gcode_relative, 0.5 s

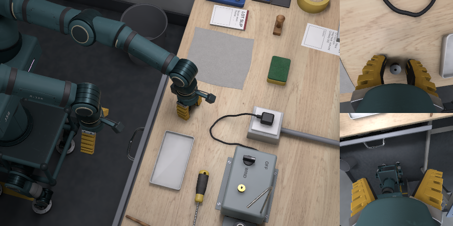R 558 -198 205, 0 0 -100, 0 -100 0, 87. L 778 53 15, 14 -5 -99, -34 -94 0, 43. Camera 965 -810 1638, -13 45 -88, 96 27 -1

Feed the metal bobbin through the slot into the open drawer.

T2 G91 G1 X-9.3 Y3.3 Z-2.8 A1.0 B2.8 C0.0 S16.9
